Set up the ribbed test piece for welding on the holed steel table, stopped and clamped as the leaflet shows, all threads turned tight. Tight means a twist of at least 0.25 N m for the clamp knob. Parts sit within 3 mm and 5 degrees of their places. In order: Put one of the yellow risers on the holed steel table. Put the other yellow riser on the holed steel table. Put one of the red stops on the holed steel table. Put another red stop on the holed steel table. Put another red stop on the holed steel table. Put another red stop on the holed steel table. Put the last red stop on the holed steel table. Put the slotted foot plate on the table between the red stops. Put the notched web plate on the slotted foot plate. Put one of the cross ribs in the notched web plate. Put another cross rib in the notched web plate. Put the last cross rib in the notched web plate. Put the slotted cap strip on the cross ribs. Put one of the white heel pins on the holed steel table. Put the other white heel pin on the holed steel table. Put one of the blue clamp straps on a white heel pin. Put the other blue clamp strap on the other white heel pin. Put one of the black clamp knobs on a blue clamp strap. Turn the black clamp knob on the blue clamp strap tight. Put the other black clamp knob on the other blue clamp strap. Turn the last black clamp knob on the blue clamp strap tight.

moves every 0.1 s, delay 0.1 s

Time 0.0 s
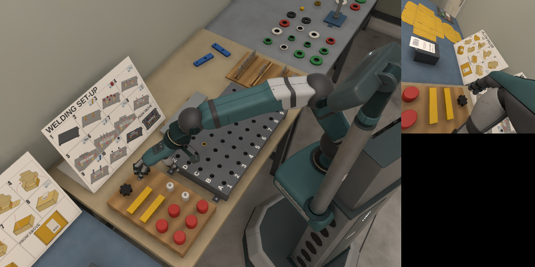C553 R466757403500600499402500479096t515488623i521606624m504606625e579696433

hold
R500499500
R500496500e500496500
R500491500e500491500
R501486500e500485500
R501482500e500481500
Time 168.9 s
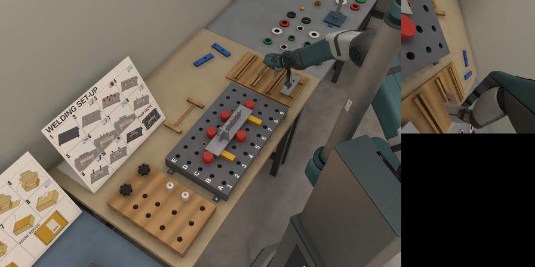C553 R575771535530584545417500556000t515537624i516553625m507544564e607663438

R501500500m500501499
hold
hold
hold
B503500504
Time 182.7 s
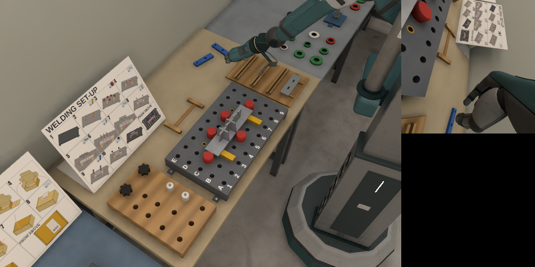C553 R534769544488582555402499480009t515530624i515564625m506544574e621657499

R500500500 B426504421
B425505419
B425505418
B425505419
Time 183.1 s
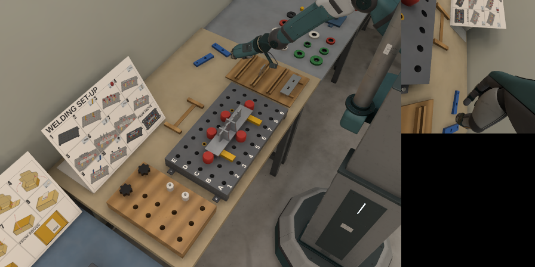C553 R540769548499582557400499500009t515530624i515564625m506544574e617657489

B426505421
B427505422
B431505425
B434505429
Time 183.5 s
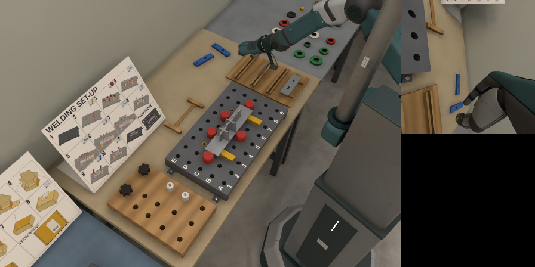C553 R549769551512582555402499522009t515530624i515564625m506544574e610657476

B438504434
B443504440
B448503446
R501500501 B454503452
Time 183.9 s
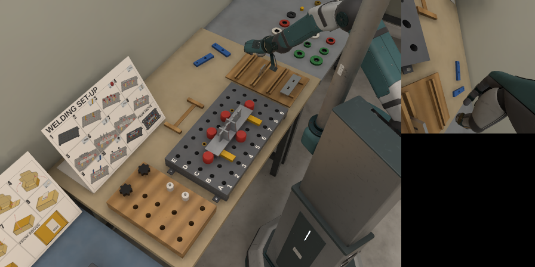C553 R557769553523582552409499542009t515530624i515564625m506544574e600657465

R500500500 B461502459
R500500500 B468502466
B474501475
R500500500 B482501484
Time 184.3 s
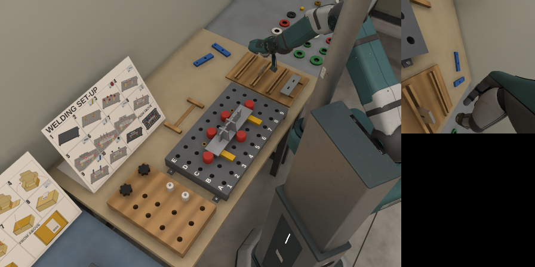C553 R561769553528582549414499551009t515530624i515564625m506544574e596657462

R499500499 B490501491
hold
hold
hold
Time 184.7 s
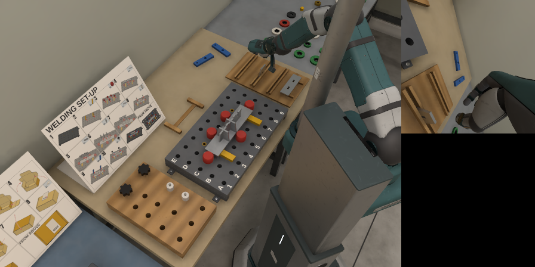C553 R561769552529582549415499552009t515530624i515564625m506544574e593657460

hold
hold
hold
hold
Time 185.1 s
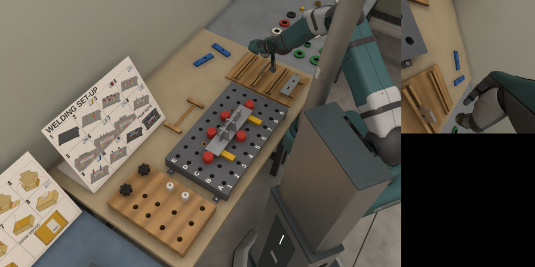C553 R561769552529582548415499553009t515530624i515564625m506544574e594657460

hold
hold
R506511506499502500500 B500500500
R511523511498503500500
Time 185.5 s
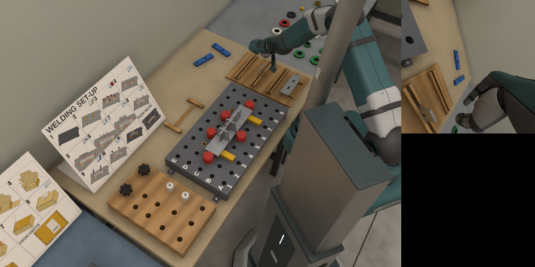C553 R561769553529582548415499553009t515530624i515564625m506544574e594657460

R511533511498503500500
R507534507
R503529502500501500500
R501522500
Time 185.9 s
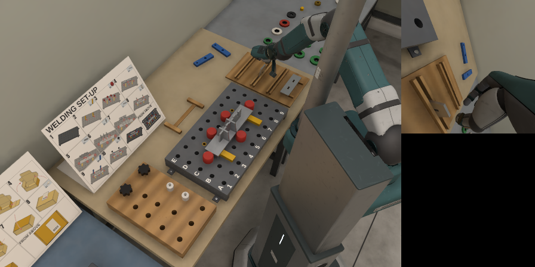C553 R565783557531584545417501556009t515530624i515564625m506544574e594669467

R500513500
R500506500
hold
hold
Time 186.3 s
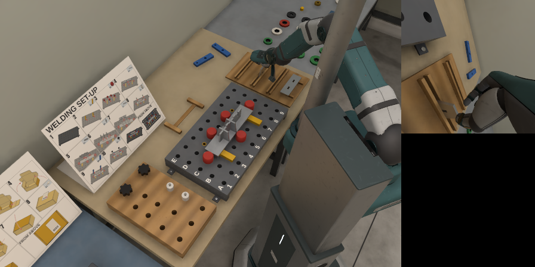C553 R565787557531584545417500556009t515530624i515564625m506544574e594671468

hold
R500502499
R499506497501499500500
R499511497
R499514498
